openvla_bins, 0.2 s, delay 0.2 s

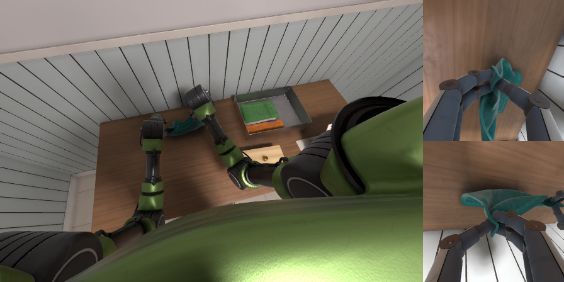R -79 -129 798, -37 26 89, -82 37 -44, 0, tips 0 -5 141, 12 7 144, -12 7 145. L -257 -53 816, -6 25 97, -29 -93 22, 0, tips 0 9 142, 12 -9 144, -12 -8 144. Base. Camera 859, 0 -43 -90

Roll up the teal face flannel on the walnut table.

128 116 109 142 124 130 0 128 128 128 128 128 128 128 128 128 127 114 105 144 123 130 0 128 127 127 128 128 128 128 128 128 128 128 128
